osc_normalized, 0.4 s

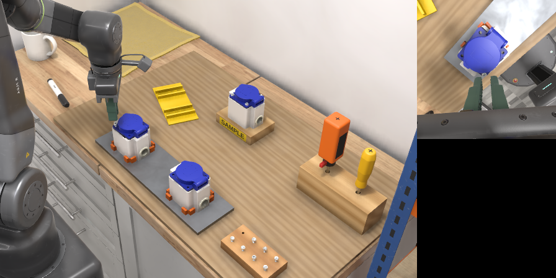R 384 133 139, 0 0 -100, -63 -77 0, 13. Base. Camera -133 -793 991, 49 56 -67, 75 -66 1

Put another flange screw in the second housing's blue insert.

[0.024, -0.454, 0.056, 0.005, 0.000, 0.383, 0.62, 0.000, 0.000, 0.000]
